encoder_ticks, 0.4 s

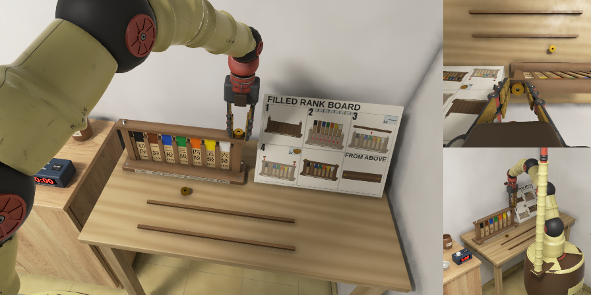R joints 22 34 25 63 0 58 156, 692 -267 990, 0 0 -100, -4 100 0, 36. Torso joints 253. Base. Camera 21 -310 1605, 69 10 -72, 15 -99 0
2299,2434,2333,2764,2049,2709,3819,36,253,0,0,2048

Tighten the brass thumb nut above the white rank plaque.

2301,2444,2327,2755,2047,2716,3246,36,253,0,0,2048
